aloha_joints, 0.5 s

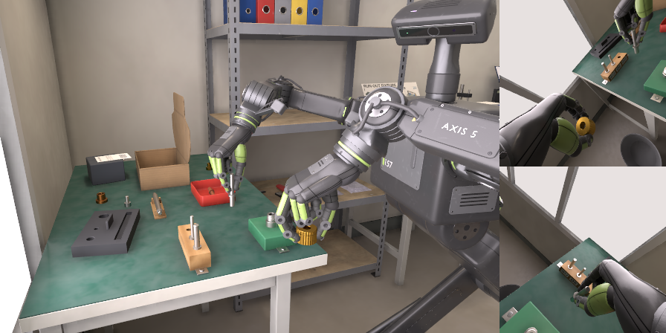R joints 104 34 -91 105 -101 63 -126, 496 -25 137, -6 13 -99, 90 43 0, 0, tips 15 36 125, 16 56 126, 6 45 65, -10 42 57, -22 41 52. L joints 115 71 -95 134 78 -76 56, 399 230 144, 0 -1 -100, -99 16 0, 25, tips 15 -27 124, 24 -68 125, 6 -66 125, -11 -43 56, -22 -42 51. Torso joints 306. Base. Camera 574 732 417, -15 -94 -29, -99 16 0
[2.005, 1.241, -1.658, 2.335, 1.367, -1.325, 0.985, 0.26, 0.015, -0.027, 0.124, 0.024, -0.068, 0.125, 0.006, -0.066, 0.125, -0.011, -0.043, 0.056, -0.022, -0.042, 0.051, 1.811, 0.592, -1.596, 1.834, -1.760, 1.095, -2.198, 0.00, 0.015, 0.036, 0.125, 0.016, 0.056, 0.126, 0.006, 0.045, 0.065, -0.010, 0.042, 0.057, -0.022, 0.041, 0.052, 0.306, 0.000, 0.000, 0.000]

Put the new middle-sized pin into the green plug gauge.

[2.003, 1.239, -1.659, 2.333, 1.366, -1.324, 0.985, 0.11, 0.018, -0.055, 0.114, 0.021, -0.051, 0.120, 0.006, -0.054, 0.121, -0.010, -0.043, 0.056, -0.021, -0.042, 0.051, 1.838, 0.653, -1.601, 2.166, -1.854, 1.161, -1.909, 0.00, 0.015, 0.045, 0.122, 0.017, 0.048, 0.123, 0.006, 0.045, 0.065, -0.010, 0.042, 0.057, -0.021, 0.041, 0.052, 0.307, 0.000, 0.000, 0.000]
